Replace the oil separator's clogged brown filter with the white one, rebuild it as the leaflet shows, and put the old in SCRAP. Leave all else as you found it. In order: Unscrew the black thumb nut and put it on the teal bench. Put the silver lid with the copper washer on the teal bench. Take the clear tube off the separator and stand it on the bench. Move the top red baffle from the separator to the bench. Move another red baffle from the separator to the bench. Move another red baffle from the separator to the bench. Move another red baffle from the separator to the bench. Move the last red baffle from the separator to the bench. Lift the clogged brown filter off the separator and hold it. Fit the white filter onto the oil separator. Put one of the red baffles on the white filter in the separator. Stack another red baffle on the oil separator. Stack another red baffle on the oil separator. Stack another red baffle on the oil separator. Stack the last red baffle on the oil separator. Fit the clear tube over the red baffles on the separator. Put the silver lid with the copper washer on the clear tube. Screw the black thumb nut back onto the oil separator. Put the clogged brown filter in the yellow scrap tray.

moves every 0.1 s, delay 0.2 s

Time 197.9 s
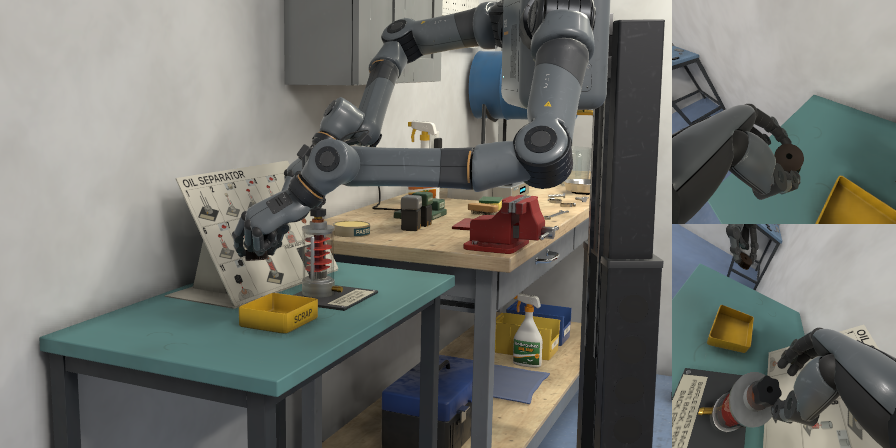C510 R483582735500600500419500442046t510515623i526578625m506577625r487541566e544489818 L462586647479586546587494550021t517479623i526428625m506455563r486457556e587541624

Rt507504500 L502501498
Rt505507500
Rt503508500 L501500501
R501500501t501508500
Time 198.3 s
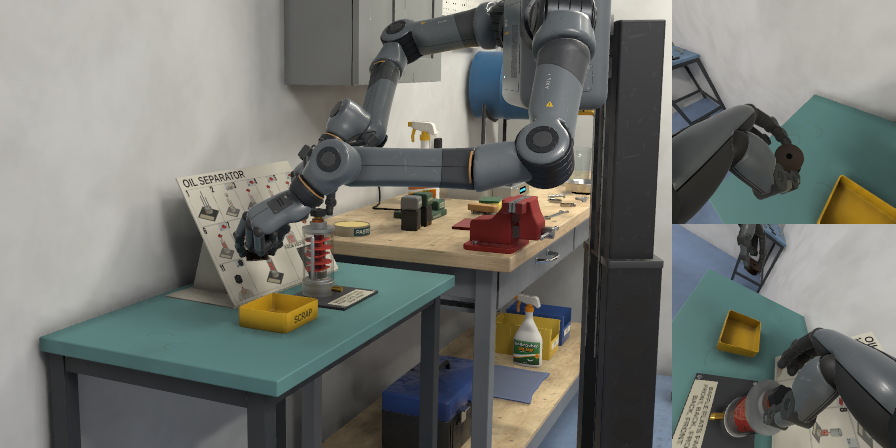C510 R485582730500600500420500440054t517507624i526578625m506577625r487541566e543490816 L463586646479586546586494550021t517479623i526428625m506455563r486457556e587541624

R501500500t501509500
R498501493t500509500
R495501487500499500500t499510500
R490500488t498511499
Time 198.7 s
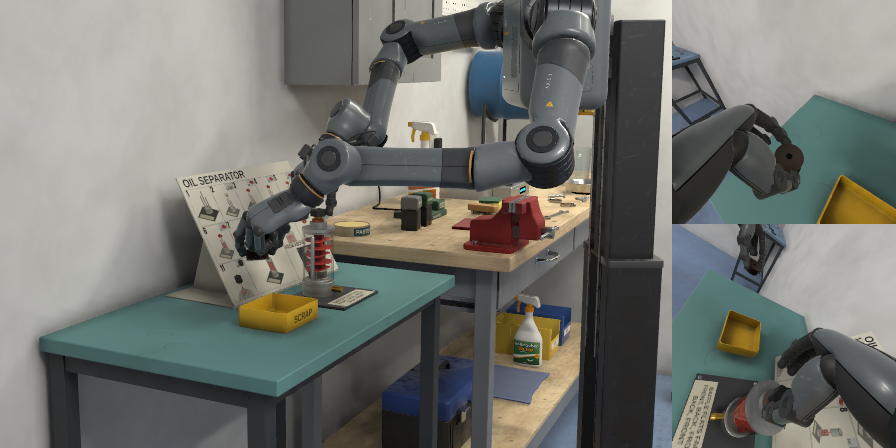C510 R486582730500600500420500441052t519510624i526578625m506577625r487541566e543490816 L463586646479586546586494550021t517479623i526428625m506455563r486457556e587541624

R484501494501499500500t497511499 Lt504488498i499514496
R483501502501498500500t496510499
R485501510t494506499
R491501516500499500500t494501500 L501500503
